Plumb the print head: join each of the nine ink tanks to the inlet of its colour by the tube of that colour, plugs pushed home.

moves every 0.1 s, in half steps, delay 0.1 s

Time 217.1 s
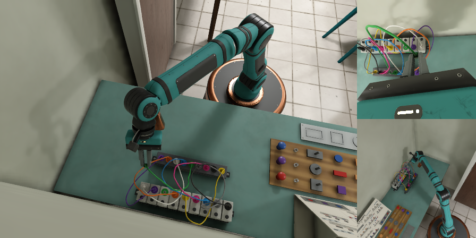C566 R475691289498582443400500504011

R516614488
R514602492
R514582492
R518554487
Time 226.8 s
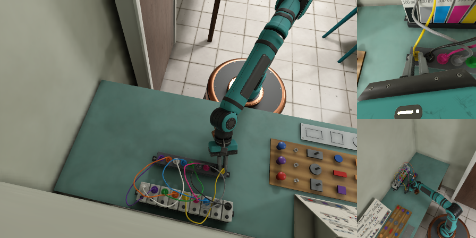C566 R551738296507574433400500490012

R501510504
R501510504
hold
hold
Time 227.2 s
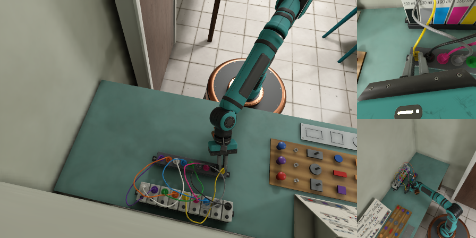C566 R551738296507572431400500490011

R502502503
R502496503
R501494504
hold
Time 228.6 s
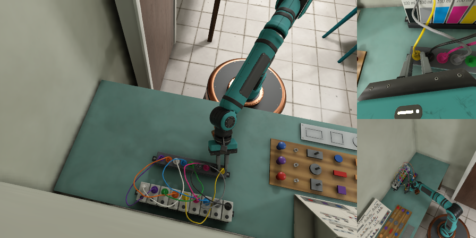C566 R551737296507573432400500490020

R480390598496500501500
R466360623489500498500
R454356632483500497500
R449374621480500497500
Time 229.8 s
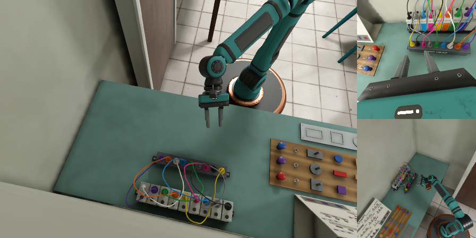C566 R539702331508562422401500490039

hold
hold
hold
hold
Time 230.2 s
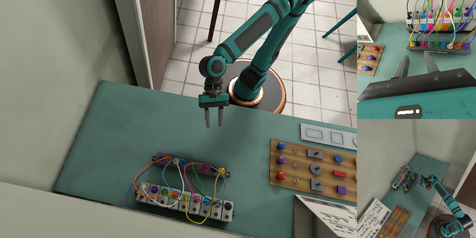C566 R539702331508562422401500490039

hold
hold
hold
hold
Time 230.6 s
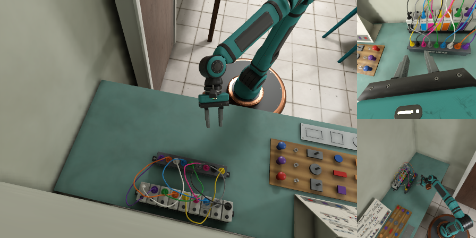C566 R539702331508562422401500490039

done
